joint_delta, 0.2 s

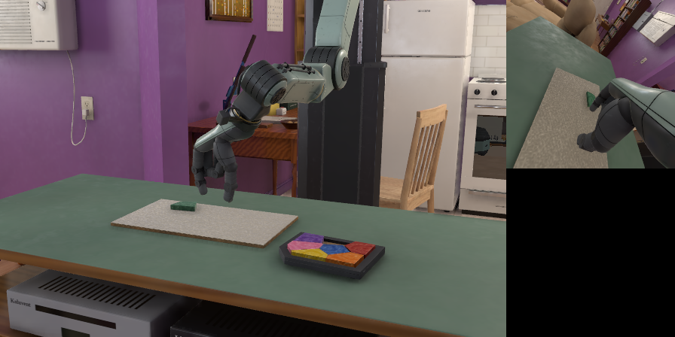R joints 26 25 70 -36 -104 102, 500 -344 73, 0 0 -100, -69 -72 0, 37, tips 19 17 149, 19 95 150, 7 53 90, -14 48 79. Torso joints 772. Base. Camera 1691 -251 389, -98 -1 -22, -1 100 0

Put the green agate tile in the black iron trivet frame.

R539547423526450622500t500500500i500500500m500500500r500500499 B500500500
